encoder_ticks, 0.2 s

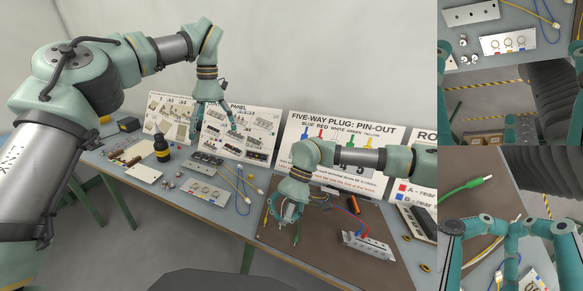R joints 101 41 -112 101 -81 91 101, 407 -162 52, -42 27 -87, -12 93 35, 3, tips 0 -11 133, 5 3 131, -9 7 133. L joints 122 9 -107 54 -101 124 -90, 577 81 295, 0 0 -100, 0 -100 0, 142, tips 0 82 147, 71 -41 147, -71 -41 147. Torso joints 269. Base. Camera 116 7 517, 84 8 -54, 9 -100 0
3200,2512,775,3192,1132,3088,3193,3,0,-11,133,5,3,131,-9,7,133,3437,2154,825,2665,899,3455,1020,142,0,82,147,71,-41,147,-71,-41,147,269,0,0,2048

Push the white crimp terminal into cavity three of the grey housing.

3257,2571,818,3237,1129,3109,2970,0,0,-7,130,4,3,130,-4,1,129,3437,2154,826,2665,899,3455,1020,142,0,82,147,71,-41,147,-71,-41,147,269,0,0,2048
